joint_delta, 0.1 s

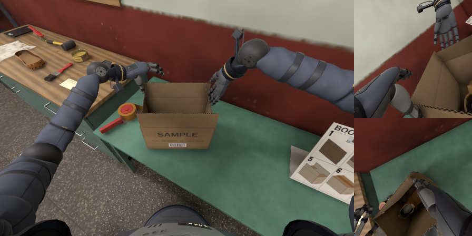R joints 85 47 -81 106 84 -65 145, 563 -78 1104, 17 88 -45, 30 -48 -82, 31, tips 56 104 75, 27 143 97, 5 155 100, -17 147 96, -40 123 85. L joints 45 32 -32 87 82 -52 -34, 649 109 1056, 29 -42 -86, -49 71 -51, 96, tips 11 15 122, 21 -106 124, 4 -107 125, -12 -107 121, -28 -105 102. Torso joints 759. Base. Head 0 52. Camera 124 0 1463, 62 0 -79, 0 -100 0

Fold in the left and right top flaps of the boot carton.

R481464483493464525533499t500500500i500500500m499498502r499497503l500500501 L500473481499467519522497t505498502i500500500m500500500r500500500l500500500 T498 B500500500 E500500
